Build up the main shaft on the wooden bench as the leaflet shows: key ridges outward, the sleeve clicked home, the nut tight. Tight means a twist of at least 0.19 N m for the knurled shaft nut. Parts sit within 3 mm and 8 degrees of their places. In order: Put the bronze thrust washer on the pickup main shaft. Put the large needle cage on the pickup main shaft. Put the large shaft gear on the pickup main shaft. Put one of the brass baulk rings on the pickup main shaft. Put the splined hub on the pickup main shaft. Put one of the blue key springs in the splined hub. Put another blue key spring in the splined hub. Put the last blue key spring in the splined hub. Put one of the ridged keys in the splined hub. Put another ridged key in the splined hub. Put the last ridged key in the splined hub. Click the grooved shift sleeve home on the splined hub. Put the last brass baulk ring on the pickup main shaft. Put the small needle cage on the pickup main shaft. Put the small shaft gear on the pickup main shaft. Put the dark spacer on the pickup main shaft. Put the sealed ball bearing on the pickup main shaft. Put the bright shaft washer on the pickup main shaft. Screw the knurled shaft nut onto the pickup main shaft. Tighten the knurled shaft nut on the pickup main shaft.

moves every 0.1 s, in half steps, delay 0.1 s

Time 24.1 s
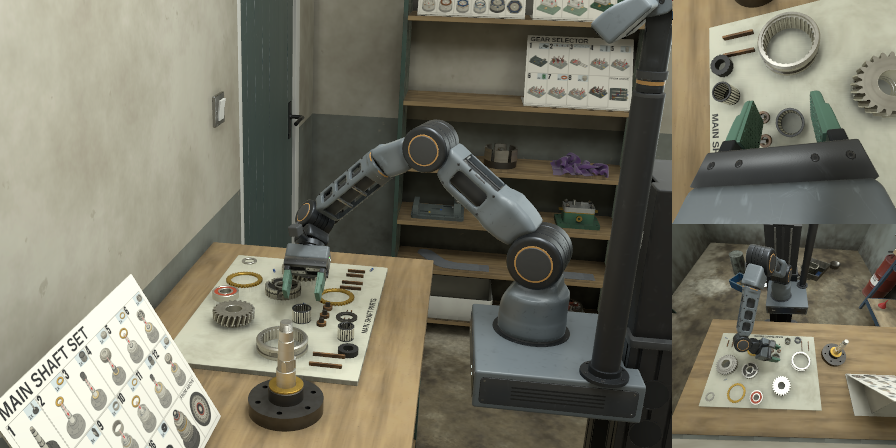C519 R486678636488561422401500516060e551595645

hold
R501516502
R500530504
R498536505
R499530503
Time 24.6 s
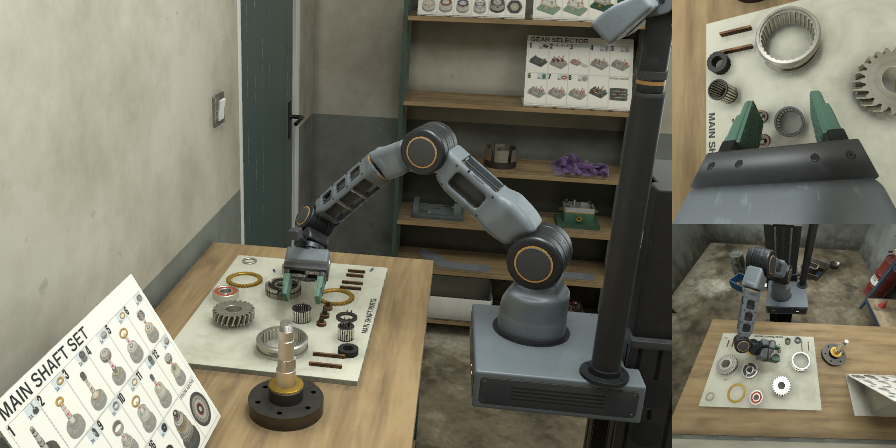C519 R486681636488561422401500515060e550597646

R500520500
hold
hold
R500500500
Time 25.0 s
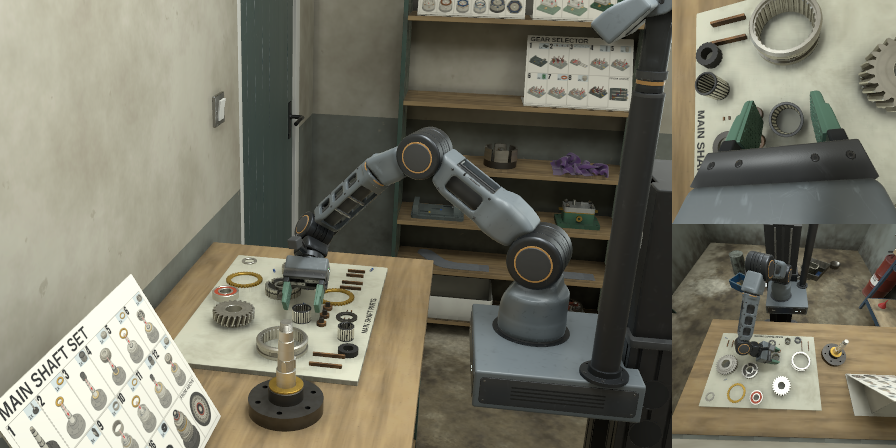C519 R486685636488561422401500516060e549600646

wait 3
R500500500500500500460
R500500500500500500460
R500500500500500500460
hold
hold
R500500500500500500460
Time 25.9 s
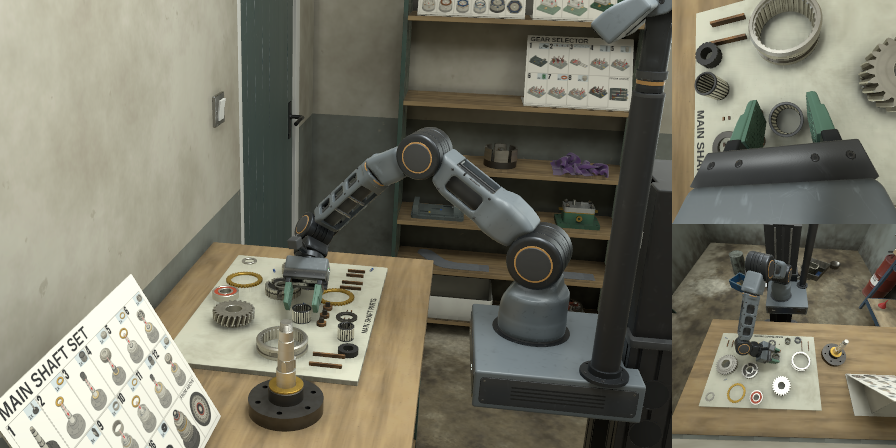C519 R485685636488561422401500516047e549600646

R500500500500500500460
R500500500500500500490
R500492500500500500490
R500478500500500500490
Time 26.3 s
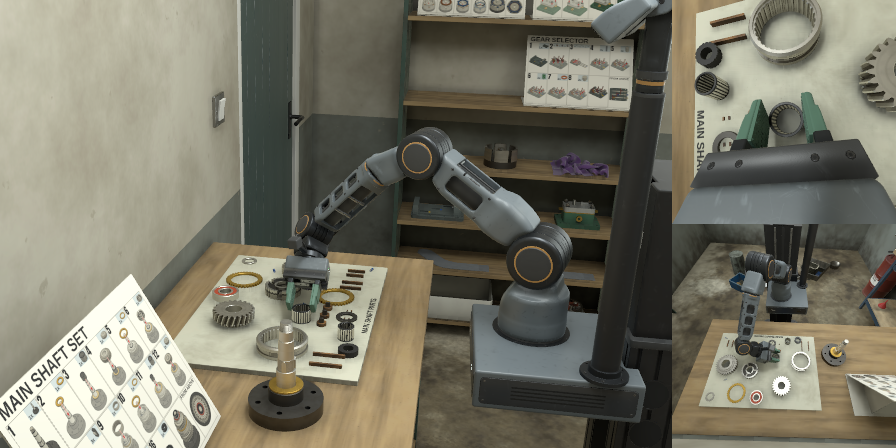C519 R486685636488561422401500516041e548600646

R500452494
R500424483
R498404464
R498396442
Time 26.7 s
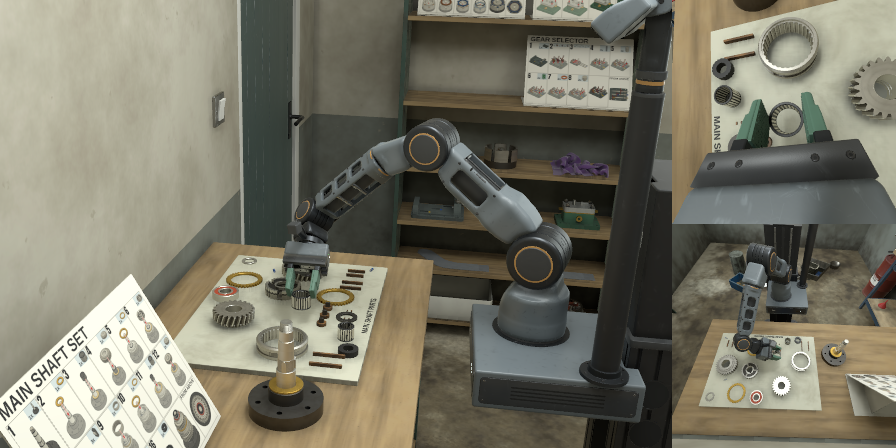C519 R485674634488562422401500516041e552595644

R496400422
R497410406
R497420398
R497428391
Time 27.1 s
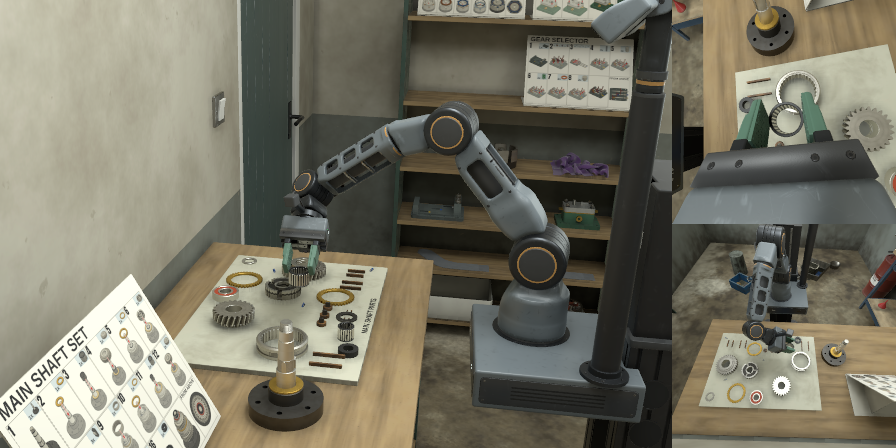C519 R485654617488562422401500516041e560583634

R497436387
R496442383
R494450379
R496456377
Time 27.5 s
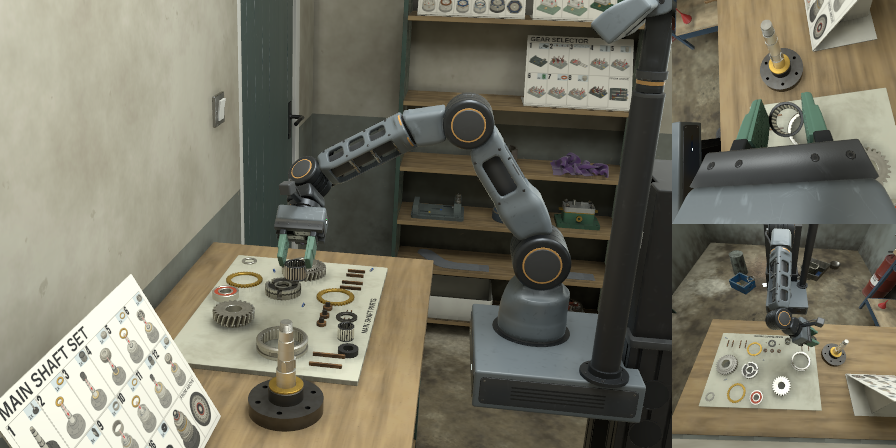C519 R484641593488562422401500515041e566577624

R495466375
R496474372
R496490379
R496510389
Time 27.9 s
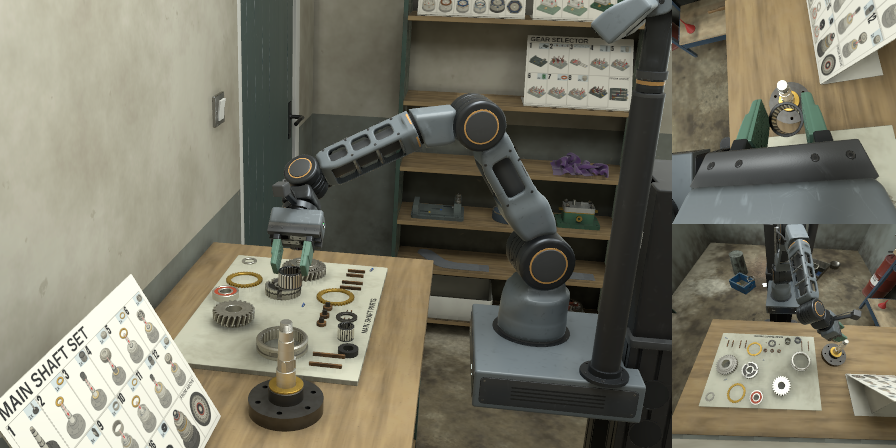C519 R483635567488562422401500515041e568576615

R496526420
R498530458
R499524487
R500514500
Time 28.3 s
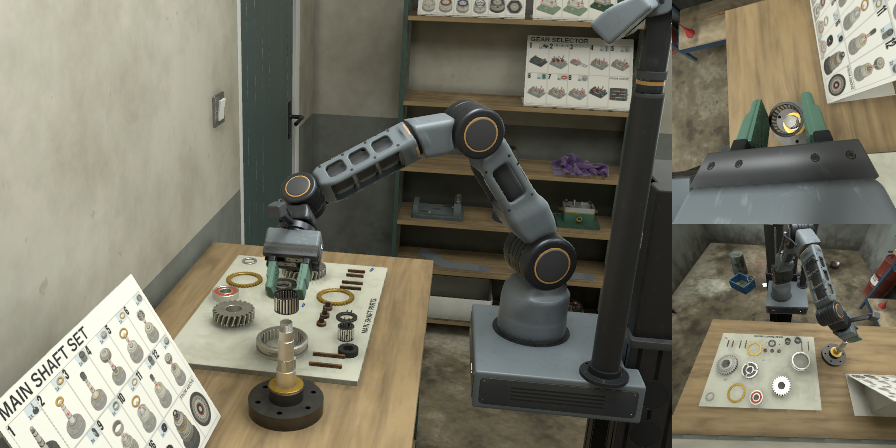C519 R482639553488561422401500515041e565578608

R498506501
hold
hold
hold
R500500500
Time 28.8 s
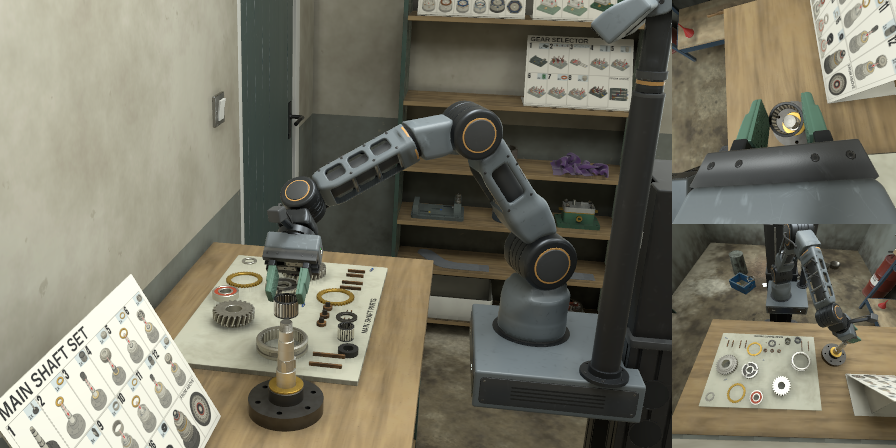C519 R482641553488561422401500516041e565578608

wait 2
R500512500
R501526502
R500550500
R500568500
R502582499
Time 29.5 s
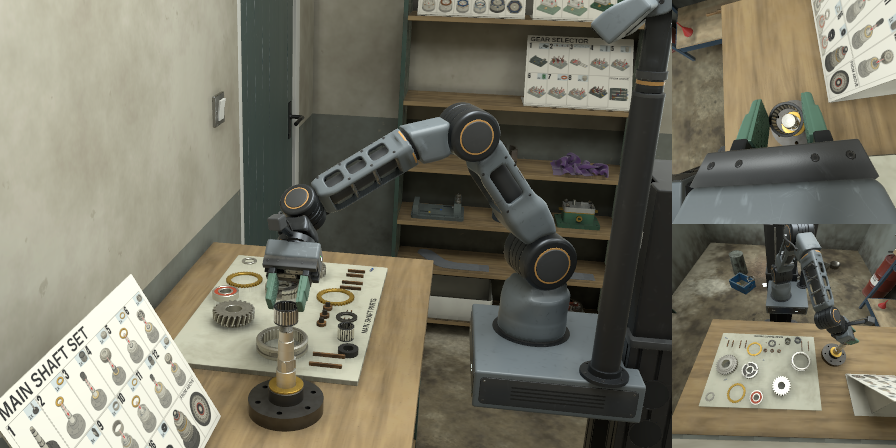C519 R482646553488561422401500515041e563580608

R501582502
R501572502
R501558502
R503540501
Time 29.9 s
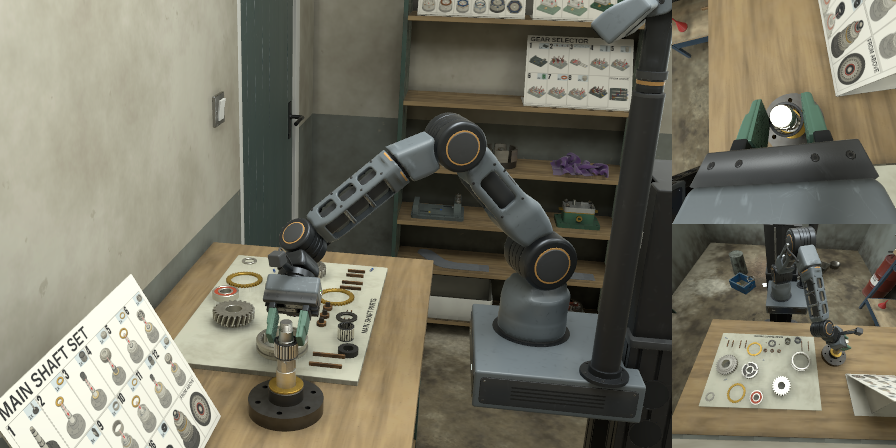C519 R482662553488561422401500515041e557585606

R502528499
R500530500
R500540500
R500534500
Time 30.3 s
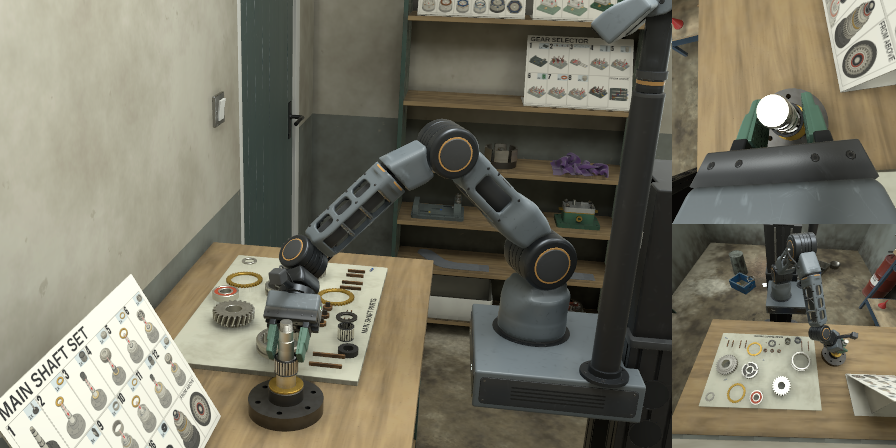C519 R482670553488561422401500516041e553588606

R501522502
R501510502
R500504500
hold
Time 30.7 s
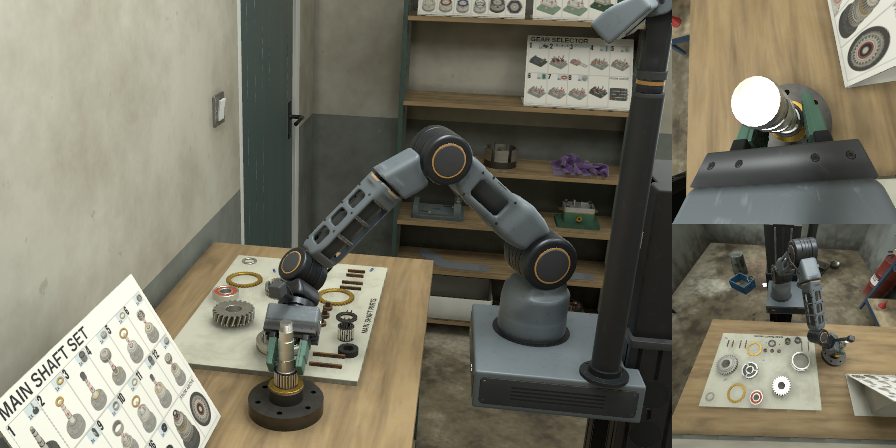C519 R482675553488561422401500515041e551590605

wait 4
R502504499502500499513
hold
hold
R500500500
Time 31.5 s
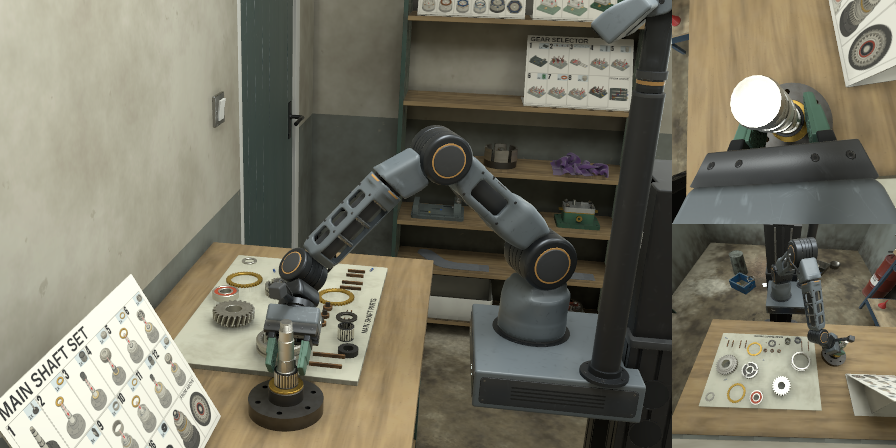C519 R482675553488562422401500515050e551590605

hold
hold
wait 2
R502494514
R504486531
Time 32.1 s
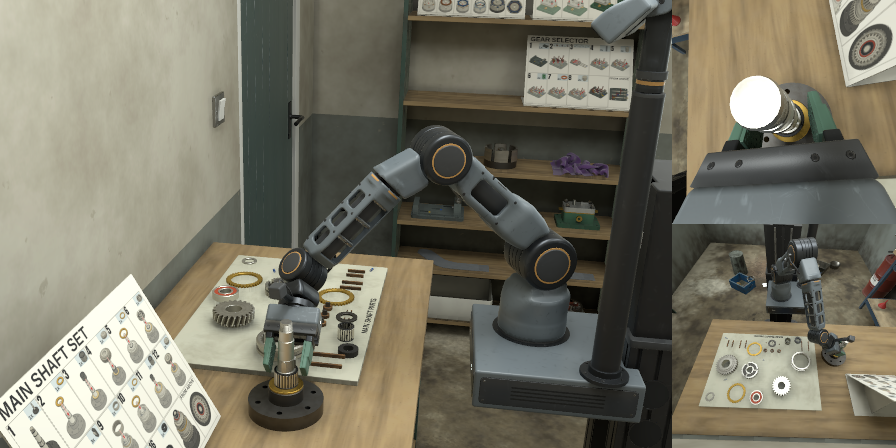C519 R482675553488562422401500515054e551590605

R508472562
R510466589500500500522
R507468614
R505474625
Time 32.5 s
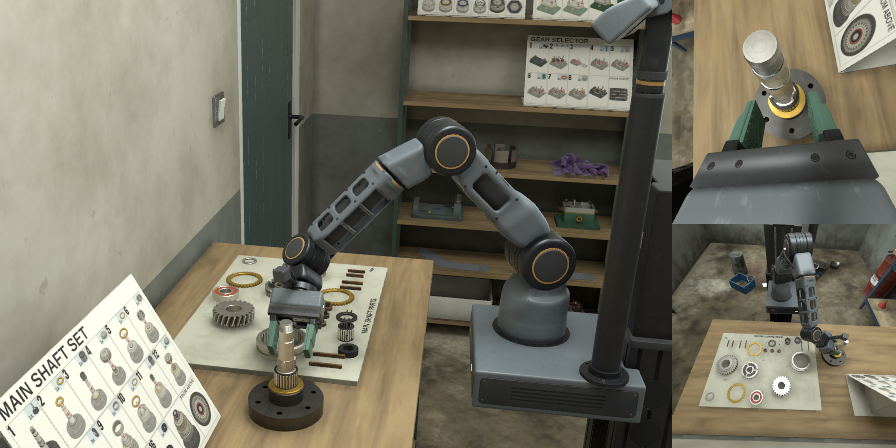C519 R484670564488562422401500516054e554586611

R501482631
R502486633
R499488636500504500500
R499490636500506500500
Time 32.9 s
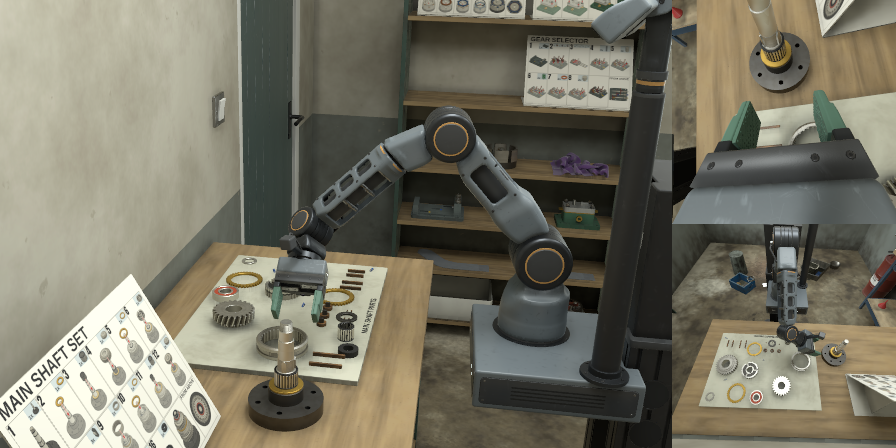C519 R485666591488562422401500516071e557583623

R498494634500510500500
R496496635500514500500
R496498635499518498500
R494500636500520500500
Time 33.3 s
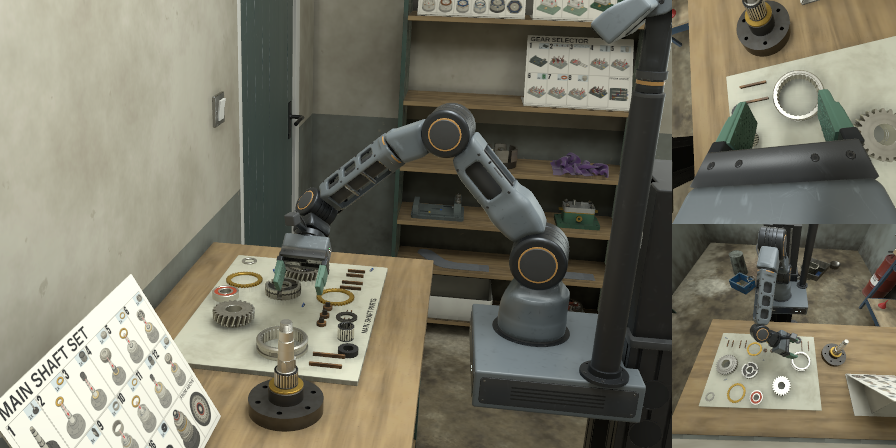C519 R485664619482561423403500523076e558585634

R494502636502520499500
R494504636502522499500
R494506636500522500500
R494508636500522500500
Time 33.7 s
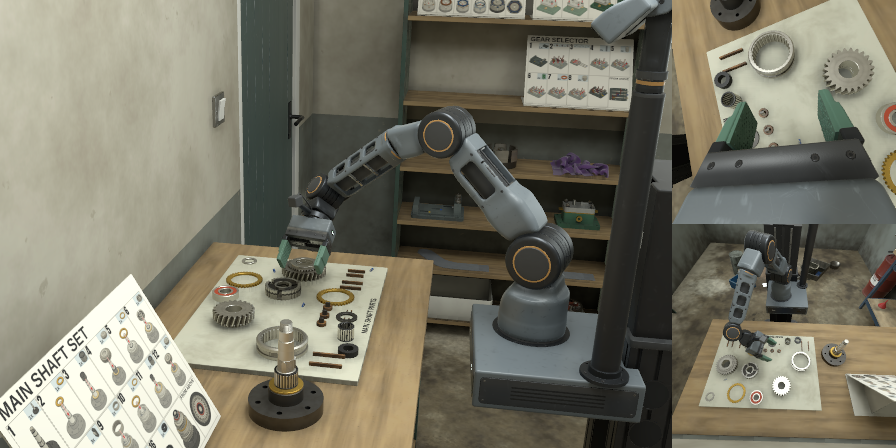C519 R484664647471562427407500537076e559588646

R494512636500520500500
R494516634500520500500
R496520633500516500500
R496526629500514500500
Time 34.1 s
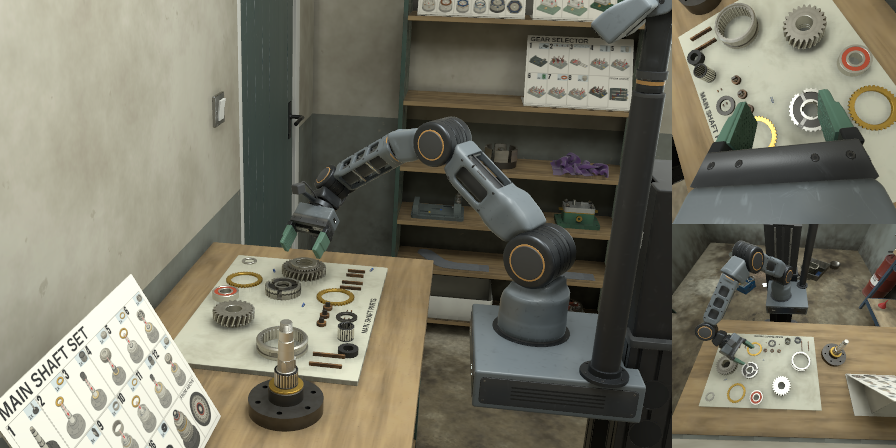C519 R483666675461561431413500550076e559598659

R495536616
R496544597503506501500
R497542562
R499534529500502500500
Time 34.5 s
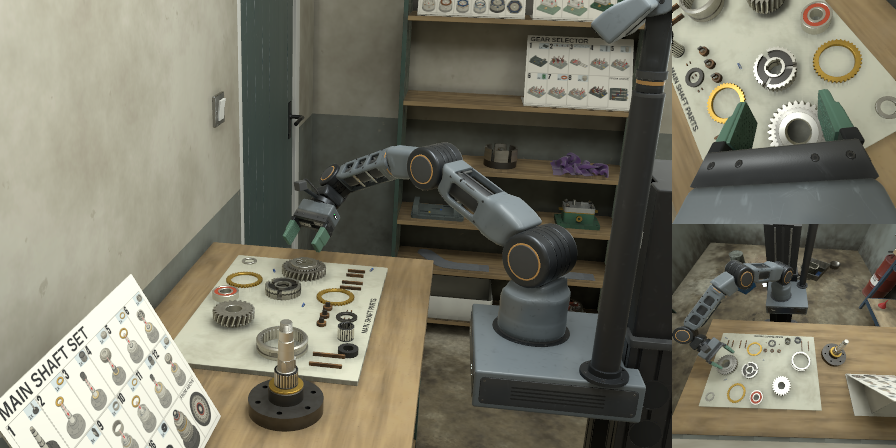C519 R483673699457562434417500555076e558615672

R499522507
hold
R500502500
hold
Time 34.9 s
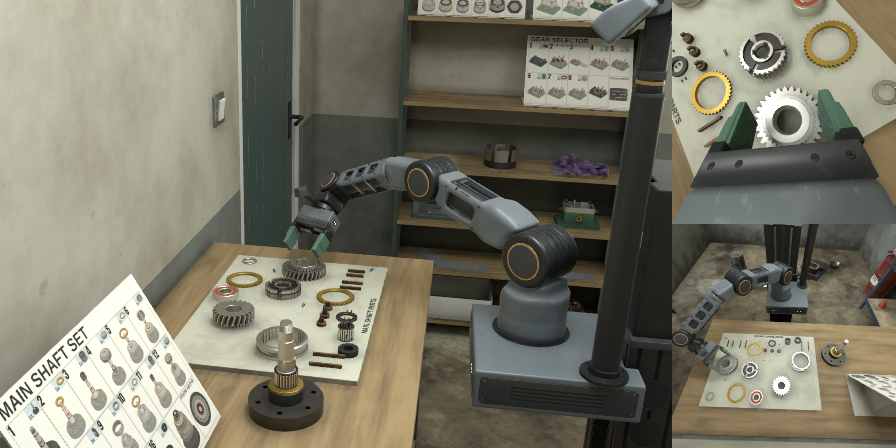C519 R483678703456562434417501556076e557622674

hold
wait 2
R499514496
R500526494
R500532494
